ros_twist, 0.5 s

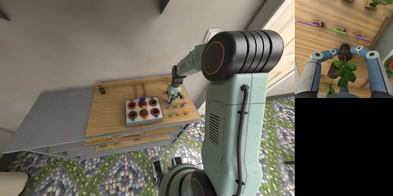R 475 -57 65, 0 0 -100, 26 97 0, 34, tips 0 -21 147, 23 13 146, -24 14 146. Base. Camera 48 198 668, 60 -10 -79, -16 -99 0

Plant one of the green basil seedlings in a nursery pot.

twist: {linear: {x: -0.003, y: 0.034, z: 0.084}, angular: {x: 0.00, y: 0.00, z: 0.08}}
gripper: {position: 0.019}
thumb: {thumb_x: 0.000, thumb_y: 0.000, thumb_z: 0.000}
index: {index_x: -0.002, index_y: -0.001, index_z: -0.001}
middle: {middle_x: 0.000, middle_y: 0.000, middle_z: 0.000}
cmd_vel: {linear: {x: 0.000, y: 0.000}, angular: {z: 0.000}}
